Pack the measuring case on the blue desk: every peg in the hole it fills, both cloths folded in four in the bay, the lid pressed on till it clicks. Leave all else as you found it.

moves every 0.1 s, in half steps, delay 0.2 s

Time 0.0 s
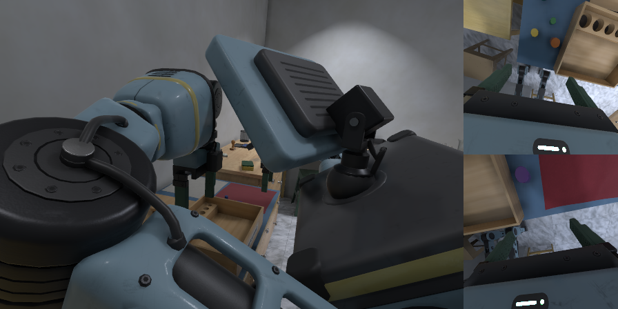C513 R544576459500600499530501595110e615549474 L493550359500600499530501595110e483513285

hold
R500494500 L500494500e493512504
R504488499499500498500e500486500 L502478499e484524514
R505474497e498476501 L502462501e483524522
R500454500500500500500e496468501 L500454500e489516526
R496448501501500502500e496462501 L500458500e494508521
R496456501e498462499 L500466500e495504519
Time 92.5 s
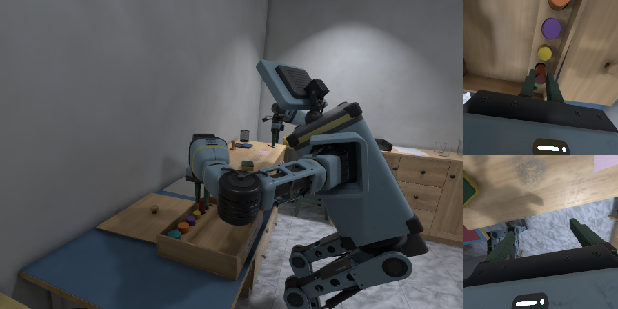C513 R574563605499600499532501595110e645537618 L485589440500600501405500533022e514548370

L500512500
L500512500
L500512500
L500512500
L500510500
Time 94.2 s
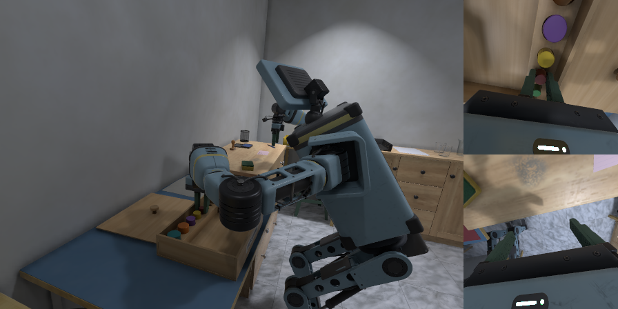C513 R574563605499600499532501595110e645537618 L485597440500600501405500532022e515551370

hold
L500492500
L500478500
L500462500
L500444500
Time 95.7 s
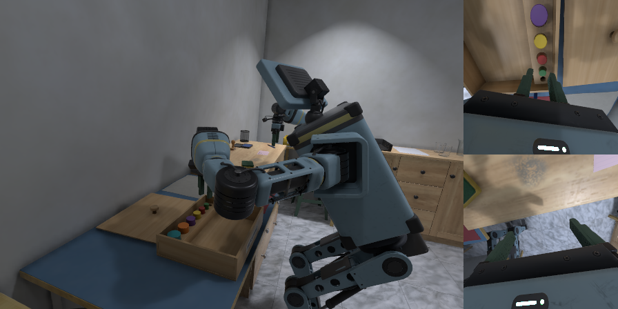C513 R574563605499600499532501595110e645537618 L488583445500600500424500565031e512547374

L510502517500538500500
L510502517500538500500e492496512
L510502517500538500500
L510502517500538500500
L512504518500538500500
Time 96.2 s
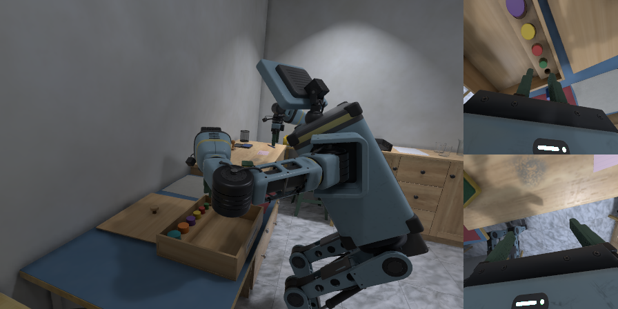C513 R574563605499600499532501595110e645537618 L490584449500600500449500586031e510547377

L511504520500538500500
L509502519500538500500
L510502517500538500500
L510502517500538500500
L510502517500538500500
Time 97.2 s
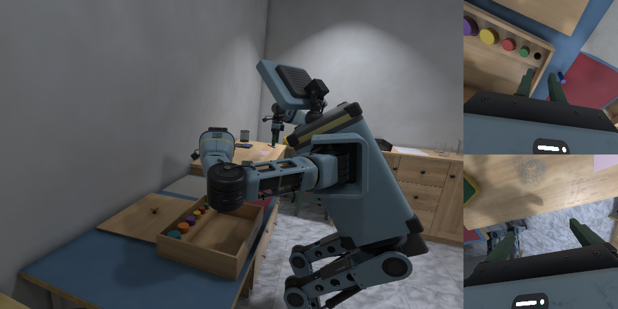C513 R574563605499600499532501595110e645537618 L496585459501600500522500598031e506547385

L510502517500538500500
L510502517500538500500
L511502520500538500500
L511502520500538500500
L510502517500538500500
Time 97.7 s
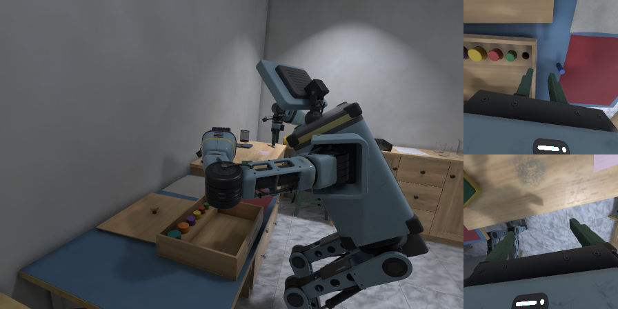C513 R574563604499600499532501595110e645537618 L499586464501600500555500584031e504548389

L510504517500538500500
L510504517500538500500
L510502517500538500500
L510502517502538501500
L510502517502538501500e495482509
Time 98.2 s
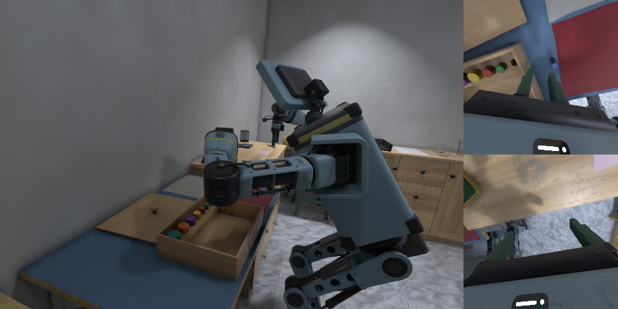C513 R574563604499600499532501595110e645537618 L502586468501600499579500562031e503549393

L510502517499538502500e494470513
L510500517499536502500e494478513
L510502517500534500500
L507502512500528500500
L504500507500518500500
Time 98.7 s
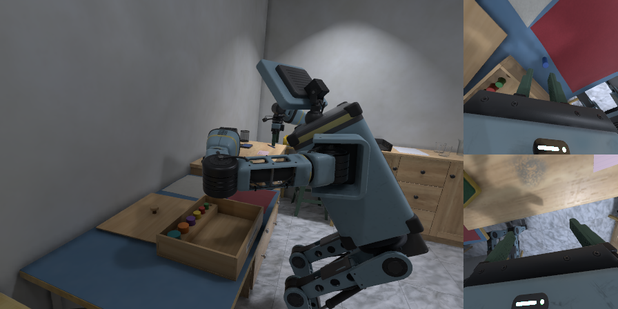C513 R574563605500600499532501595110e645537618 L505587473500600500596500528031e502545398

L503500505500510500500
hold
hold
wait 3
L500510500
L501520502
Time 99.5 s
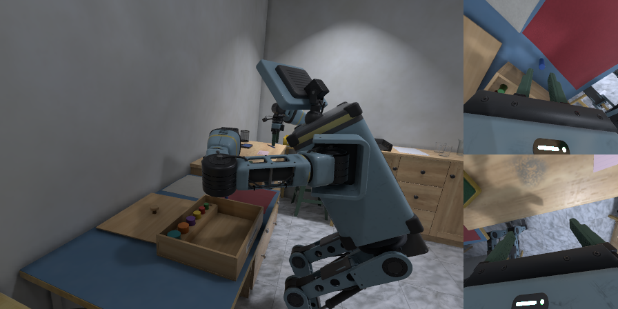C513 R574563605499600499532501595110e645537618 L505587475500600500598500519031e501546399

L503530503
L503534503
L501536502
L500534500
L500530500
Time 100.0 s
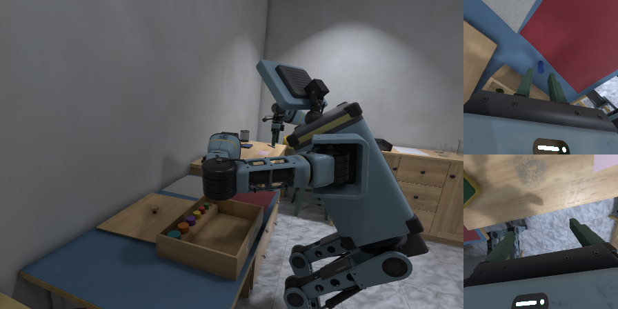C513 R574563605499600499532501595110e645537618 L506594475500600500598500519031e502550399

L500522500
L500514500
hold
hold
L500498500500500500478
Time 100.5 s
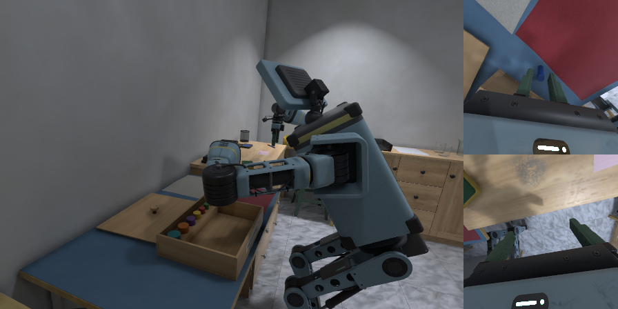C513 R574563605499600499532501595110e645537618 L506600475500600500598500519031e502552399

hold
hold
hold
hold
L500500500500500500494
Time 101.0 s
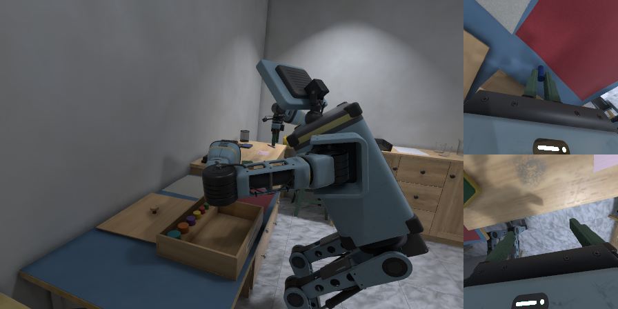C513 R574563605499600499532501595110e645537618 L506600475500600500598500519014e502552399

L500498500
L500490500
L500474500
L500450500
L500430500e495460503
L497422497e496454501
L493426494e498456501
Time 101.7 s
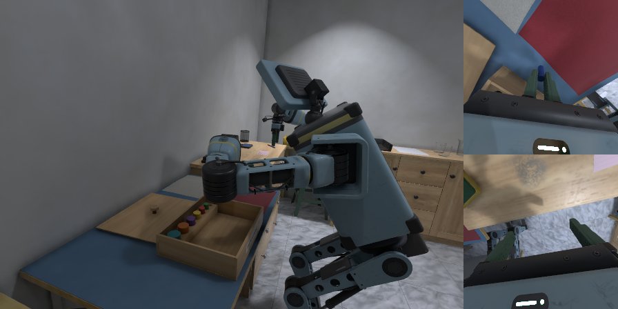C513 R574563605499600499532501595110e645537618 L506592475500600500598500519014e502550399

L491446487501506498500e501462488
L485466479500512500500e506462479
L472484461500520500500e512476466
L461492447500528500500
L455500440500532500500
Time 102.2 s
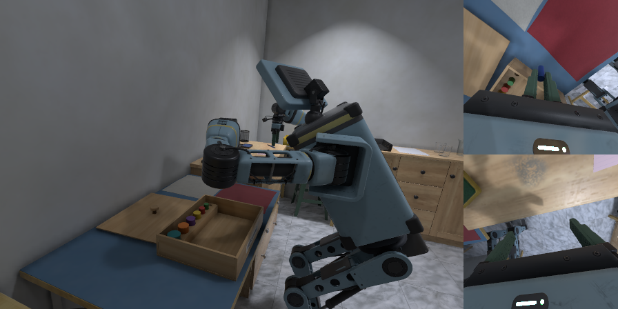C513 R574563605499600499532501595110e645537618 L502577470500600500599500511014e502537395

L453502439499532502500
L464508452499526502500
L476516468500518500500
L486532484498510499500
L493542490
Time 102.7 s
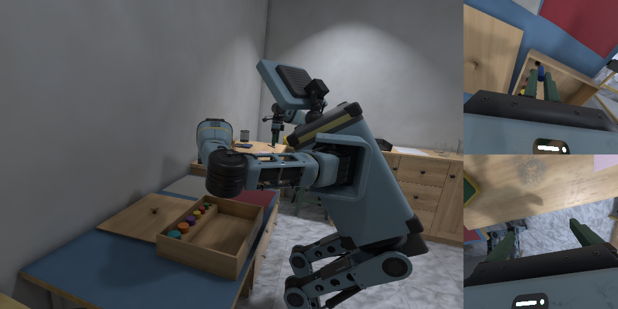C513 R574563604499600499532501595110e645537618 L492578458500600500599500487014e506539384

L497540495
L501530498
L500516500
hold
hold
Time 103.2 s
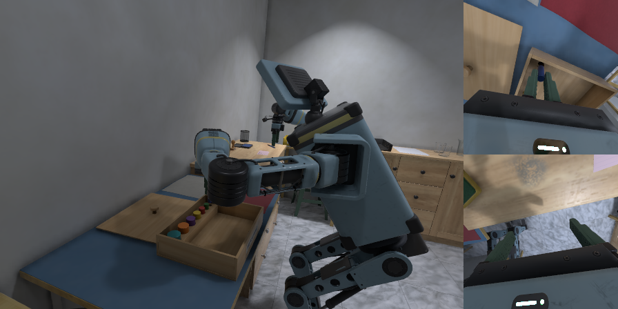C513 R574563604499600499532501595110e645537618 L490587456500600499599500484014e507543382

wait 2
L499502502
L499506502
L499510502
L499510502
L500512500
L500512500
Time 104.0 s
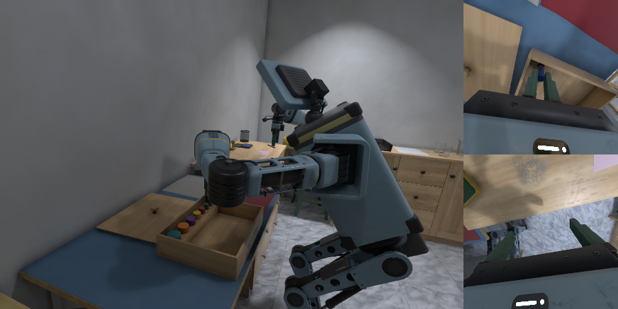C513 R574563605499600499532501595110e645537618 L490588456500600499599500484014e507544382

L500512500
L500512500e501496498
L502512501
L500510500
L500512500
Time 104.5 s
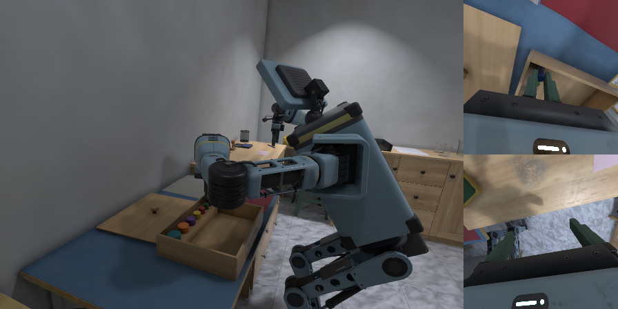C513 R574563605499600499532501595110e645537618 L490592456500600499599500484014e507545382

L500512500
L500512500
L500512500
L500512500
L501510498
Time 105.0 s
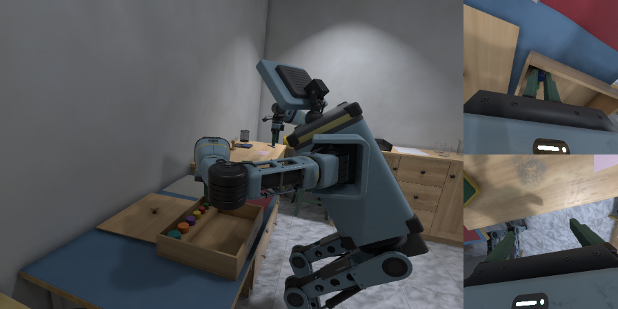C513 R574563605499600499532501595110e645537618 L490595456500600499599500484014e508546382

L500508500
L500506500
hold
hold
R496502493500496500460 L500502500500500500510
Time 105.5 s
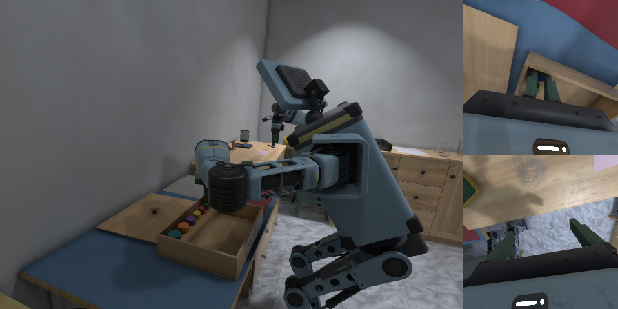C513 R574563605499600499532501595110e645537618 L490597456500600499599500484014e508547382

R491504481500490500460 L500500500500500500505
R484508467500480500460 L500492500
R478510452500472500500 L500478500
R473512441500468500460 L500458500
R470514436500464500460e453488505 L500444500500500500517e498486501
R470514436500462500460e451484503 L505446505e496476505
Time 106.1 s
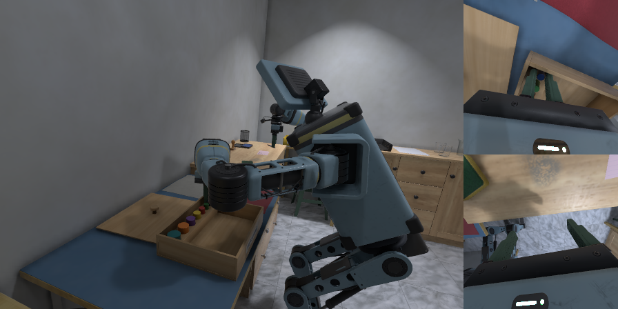C513 R570565596500600500516500599086e638536619 L490594456500600499599500484019e507545382

R470512436500464500472e445480505 L513458512500502500500e493474510
R471514434498464499500e441488502 L531474530500508500500
R469514433500462500500e436486499 L550490545500512500500
R468514435500462500500e431486495 L565498558500516500500
R468514435500462500500e431494495 L571500564500516500500
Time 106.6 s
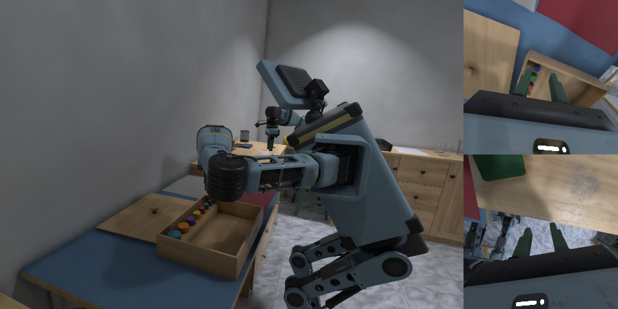C513 R562569579500600500482500598037e623532620 L495583460500600499598500481036e505541386

R471514434498464501500e431488487 L573504566501518498500
R471514434498464499500e433478485 L570510563501518498500
R468512435500462500500 L557524549500514500500
R468514435500462500500 L539538532500508500500
R469514433500464500500 L518540516
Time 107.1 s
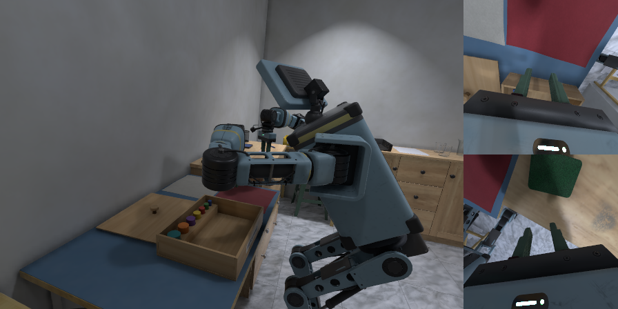C513 R554572563500600500452501588037e607529618 L512584475500600499594500467036e501541400

R469514433499464502500e426500469 L507530506
R471514434499462502500e427506465 L502516501
R470514436500462500500
R470514436500462500500
R472516438500464500500
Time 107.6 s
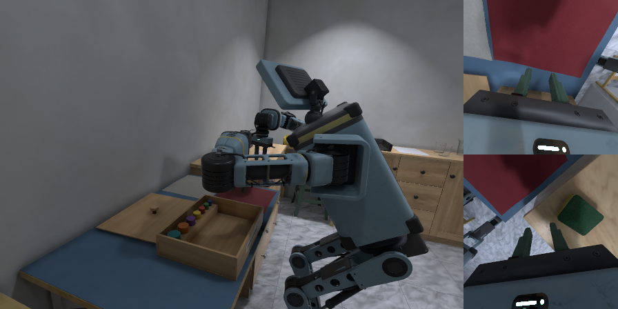C513 R545577544500600500423500563037e583527608 L518592479500600499593500464036e500546405

R479520450498468499500e451510466
R483524464498474499500e467518476
R489536474499484502500e474520480
R489546478499492502500e478526483
R494542486e486522490 L500500500
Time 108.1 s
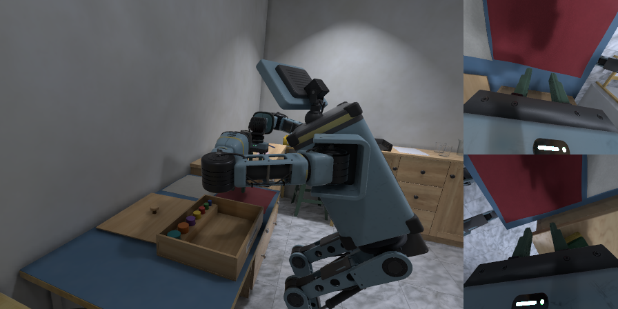C513 R539581531501600500408501540037e572528601 L518591479500600499593500464036e500545405

R497532495500500500500e495504496
R500516500
hold
hold
hold
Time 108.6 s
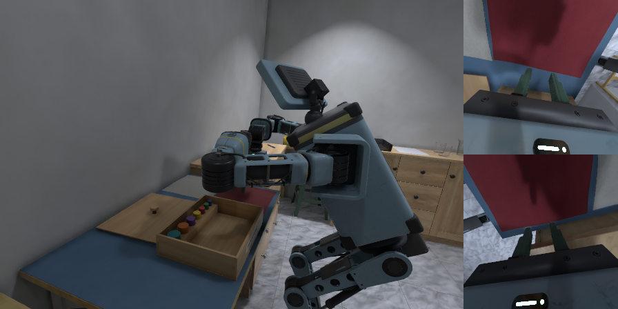C513 R537590528500600500407500537037e568531599 L518592479500600499593500464036e500545405

hold
R501490502
R505476505
R509454513500498500500
R514436525e527468516
R521430543e544472529
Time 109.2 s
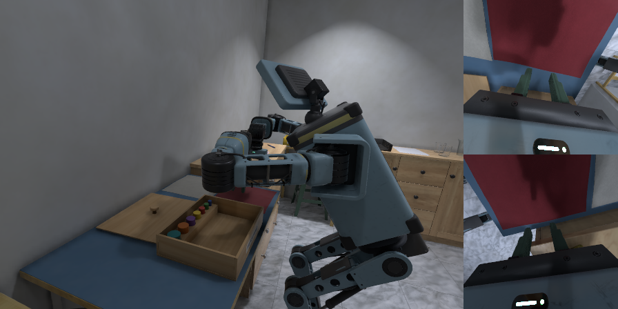C513 R538587529500600500407500537037e569530599 L518592479500600499593500464036e500545405

R529434560e563476543
R533444574e574484546
R534452580e582494548
R534458584e584500542
R533458584e587500539
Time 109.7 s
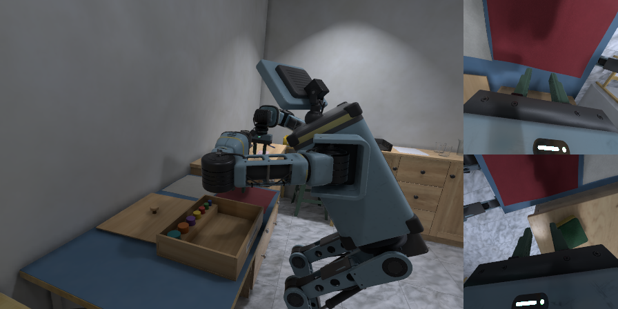C513 R546569546500600500407500536037e588523610 L518592479500600499593500464036e500545405

R533462576e577506530
R529468566
R519476549
R510486530501500498500
R505494512
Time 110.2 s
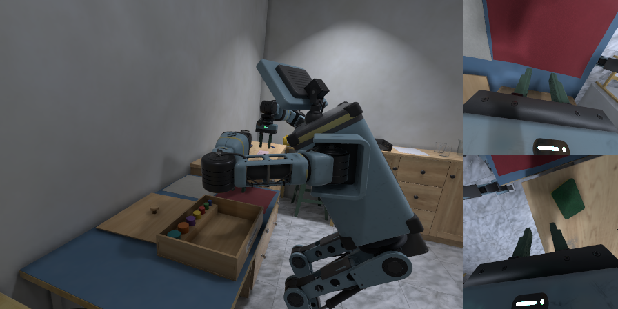C513 R554559564499600500407500536037e607524617 L518592479500600499593500464036e500545405

hold
R500500500
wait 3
R499500502
R500498506502502501500
R504498509502504501500
R505498512502506501500
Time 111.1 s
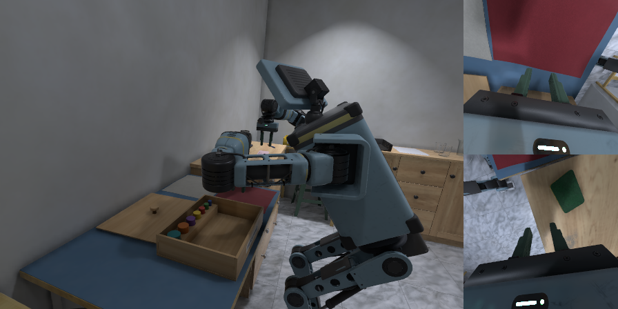C513 R555559566500600500407500536037e609524618 L518592479500600499593500464036e500545405

R504498514502508501500e516494502
R506498516502508501500e518490501
R507496521502508501500e522492502
R508496523502510501500e526494503
R508496523502512501500e525490501
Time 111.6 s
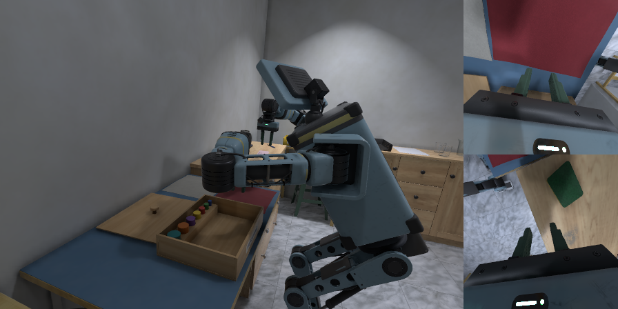C513 R556558569500600502409499541037e612523618 L518591479500600499593500464036e500545405

R509496526502514501500e527492501
R511496528502514501500e531494502
R515498529502516501500e536498504
R515498529501516502500e535500501
R516498532499516502500e537500500
